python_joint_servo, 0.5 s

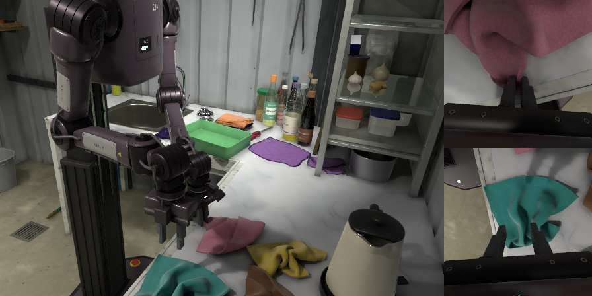R joints -18 -7 20 117 2 -98 -106, 330 -329 132, 0 0 -100, 99 -13 0, 38. L joints 7 -6 -60 71 23 -81 2, 332 -82 14, 7 10 -99, -58 -81 -13, 8. Torso joints 882. Camera 589 -929 676, -22 88 -42, 96 26 5
right.servo_j([-0.323, -0.114, 0.344, 2.047, 0.041, -1.702, -1.844])
right.gripper.move(0.038)
left.servo_j([0.119, -0.097, -1.051, 1.231, 0.403, -1.413, 0.033])
left.gripper.move(0.008)
torso.move(0.882)

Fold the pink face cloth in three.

right.servo_j([-0.322, -0.113, 0.343, 2.047, 0.041, -1.703, -1.842])
left.servo_j([0.114, -0.095, -1.035, 1.233, 0.394, -1.409, 0.025])
